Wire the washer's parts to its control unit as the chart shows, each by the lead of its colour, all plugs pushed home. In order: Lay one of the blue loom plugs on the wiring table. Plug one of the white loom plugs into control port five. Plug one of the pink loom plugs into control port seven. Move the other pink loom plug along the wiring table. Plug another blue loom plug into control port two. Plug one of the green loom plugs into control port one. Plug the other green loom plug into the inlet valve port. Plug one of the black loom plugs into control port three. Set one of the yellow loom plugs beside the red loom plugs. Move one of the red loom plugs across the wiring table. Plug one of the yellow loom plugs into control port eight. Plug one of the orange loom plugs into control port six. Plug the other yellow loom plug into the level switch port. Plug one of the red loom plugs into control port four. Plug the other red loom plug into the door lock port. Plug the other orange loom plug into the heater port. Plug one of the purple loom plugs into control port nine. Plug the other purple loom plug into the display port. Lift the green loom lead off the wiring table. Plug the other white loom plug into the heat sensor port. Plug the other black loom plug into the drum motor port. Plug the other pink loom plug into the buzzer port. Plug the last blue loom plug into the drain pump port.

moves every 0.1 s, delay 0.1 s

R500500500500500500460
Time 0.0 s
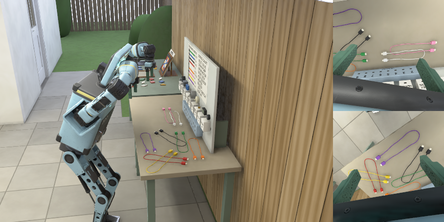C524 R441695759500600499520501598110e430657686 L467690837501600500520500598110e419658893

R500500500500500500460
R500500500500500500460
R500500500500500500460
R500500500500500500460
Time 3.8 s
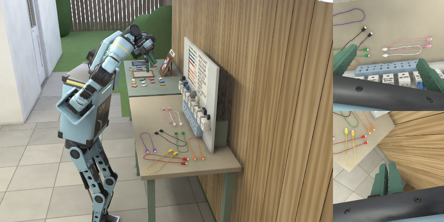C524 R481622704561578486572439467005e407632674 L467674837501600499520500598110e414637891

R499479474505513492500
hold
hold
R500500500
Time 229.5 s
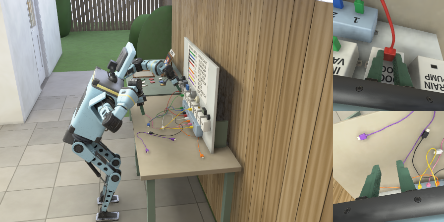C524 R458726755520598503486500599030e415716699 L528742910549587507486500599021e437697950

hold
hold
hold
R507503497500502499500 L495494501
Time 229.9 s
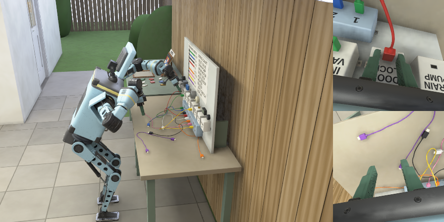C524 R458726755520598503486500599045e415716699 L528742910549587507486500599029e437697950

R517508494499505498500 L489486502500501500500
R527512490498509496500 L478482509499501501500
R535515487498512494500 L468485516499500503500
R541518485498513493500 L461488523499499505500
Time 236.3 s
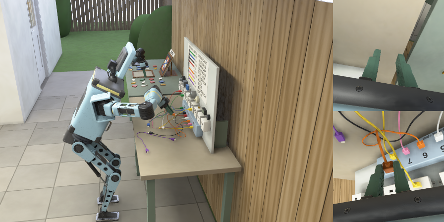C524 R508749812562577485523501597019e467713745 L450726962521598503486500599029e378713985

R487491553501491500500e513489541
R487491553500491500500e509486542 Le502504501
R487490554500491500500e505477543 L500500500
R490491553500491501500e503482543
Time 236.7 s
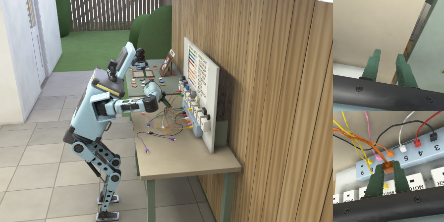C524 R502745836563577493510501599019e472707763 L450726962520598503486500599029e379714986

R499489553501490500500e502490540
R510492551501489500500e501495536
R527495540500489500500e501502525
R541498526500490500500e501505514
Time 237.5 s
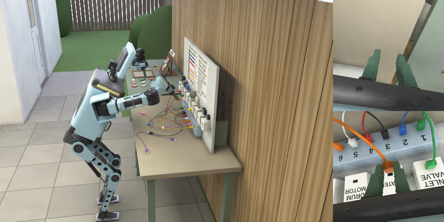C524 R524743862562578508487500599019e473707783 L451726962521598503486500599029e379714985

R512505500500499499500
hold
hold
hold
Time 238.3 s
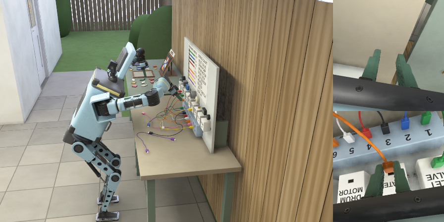C524 R528744861563577509486500599019e473708782 L450726962521598503486500599029e379714986

R508500501
R508500501
R510500502
R514500502
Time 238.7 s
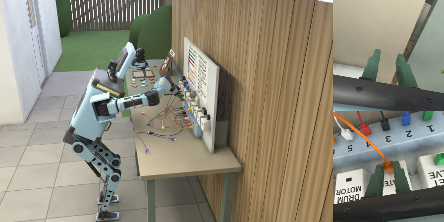C524 R531744861562578509486500599019e473709784 L450725962521598503486500599029e379714986

R515500502
R515501501
R508501500
R503501499
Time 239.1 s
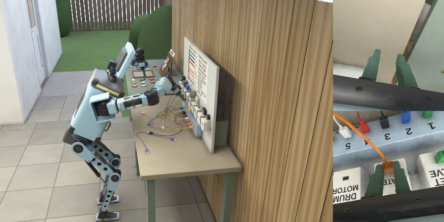C524 R533743862561578509485500599019e473709786 L450725962521598503486500599029e379714985

R502501499
hold
hold
hold
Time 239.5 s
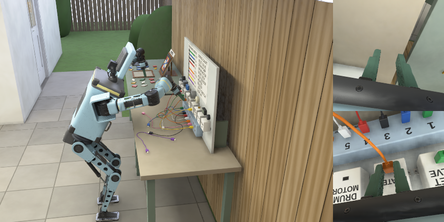C524 R533744862562578509485500599019e473709785 L450726962521598503486500599029e379714986

R501500500500500500500
hold
hold
hold
R500500500
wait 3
R500500500500500500511
hold
hold
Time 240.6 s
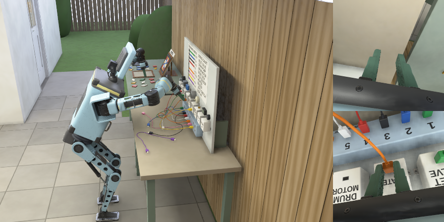C524 R533744862562578509485500599028e473709785 L450726962521598503486500599029e379714986

hold
hold
R496496499
R489489497500501499500
R478486493500503500500
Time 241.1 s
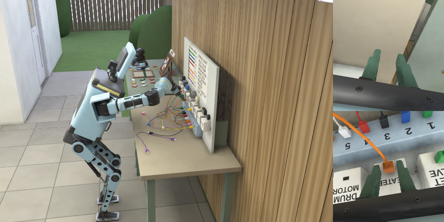C524 R532742861562578509485500599030e473707784 L451726962521598503486500599029e379714986

R466489488499505501500
R462498478499507502500
R466507466500509503500
R474514455501510503500
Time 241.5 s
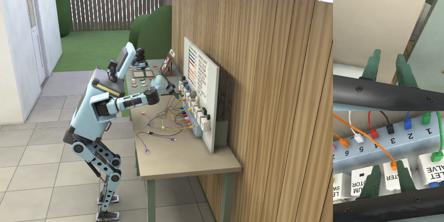C524 R517739854562578504493500600030e472704775 L450726962521598503486500599029e379714986

R480518451500510503500
R483520449500510503500
R484519449500510503500
R485519449500509504500
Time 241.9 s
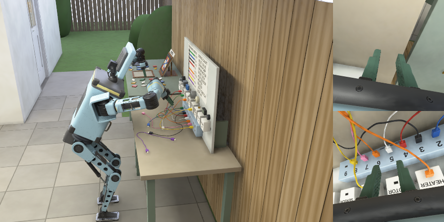C524 R509746834560580496508499600030e470708757 L450726962521598503486500599029e379714986

R485519449500509504500
R485520449500510503500
R485519450500510503500
R485518450500509503500
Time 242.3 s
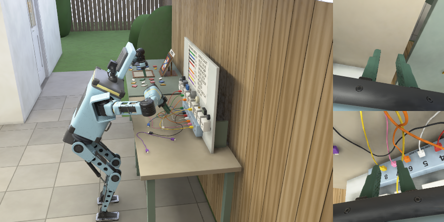C524 R502754812555583488522499598030e464713740 L450726962521598503486500599029e379714986

R485518450500509503500
R487518450500509502500e474508460
R490519450500510502500
R498518455500510503500
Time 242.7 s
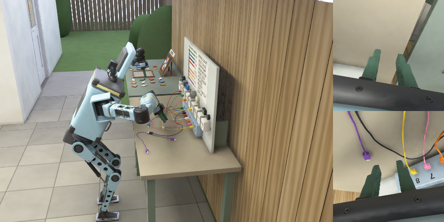C524 R495762790551584482535499594030e453718722 L450726962521598503486500599029e379714986

R510518463501511503500
R518514475501509502500
R519509488500506502500
R513503497
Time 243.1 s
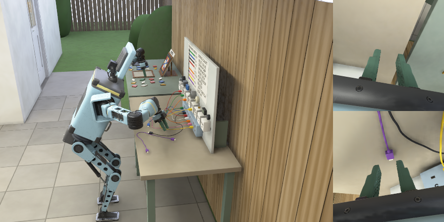C524 R500769776544587476548500588030e449721718 L450726962521598503486500599029e379714986

R505501500500501500500
R501500500
hold
hold
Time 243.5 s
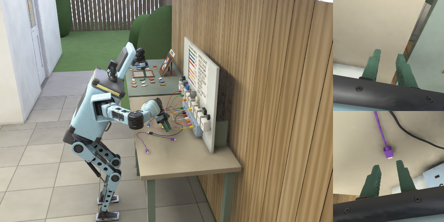C524 R502769776543587476549500587030e449721718 L450726962521598503486500599029e379714986

R503505499
R508514496500498500500
R512523493
R514528492500498500500
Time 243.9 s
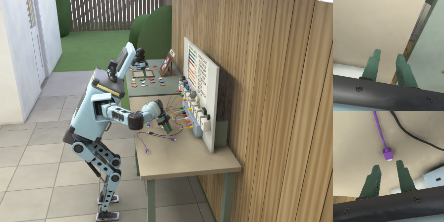C524 R505775774544587476548500588030e449723718 L450726962521598503486500599029e379714986

R511527494
R507522496
R503513499
R501506500
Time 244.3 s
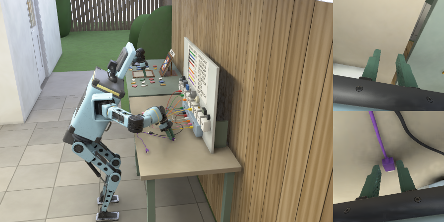C524 R509784772544587477547500588030e449727718 L450726962521598503486500599029e379714986

hold
hold
R500499500500500500470
hold
hold
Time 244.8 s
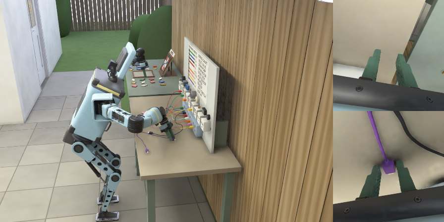C524 R509785772544587477547500589020e449727718 L450726962521598503486500599029e379714986

hold
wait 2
R499491500500499500500e499493499
R500481501500497500500
R505471504500492500500
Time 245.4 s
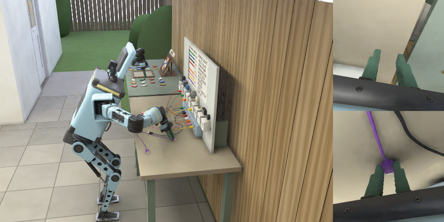C524 R509782772544587477545500589019e448725717 L451726962521598503486500599029e379714986

R512466507500486500500
R525470513500479500500
R535480518500476500500
R542490522500475500500
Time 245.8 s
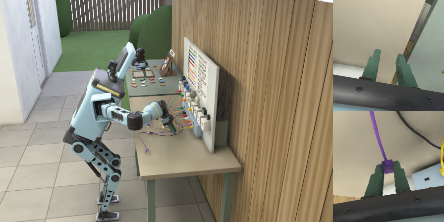C524 R516769777548587489522500597019e450721718 L450725962521598503486500599029e379714986

R543499522500476500500
R538509518500480499500e515500517
R530515512500486499500e511503513
R521514507500492499500
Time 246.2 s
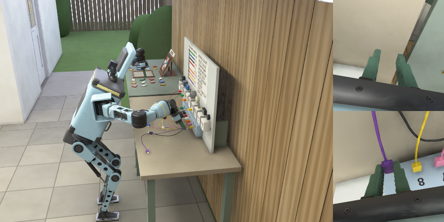C524 R533770785549587505490500600019e456722725 L451726962521598503486500599029e379714986

R514511504
R507506502
R502502500
hold
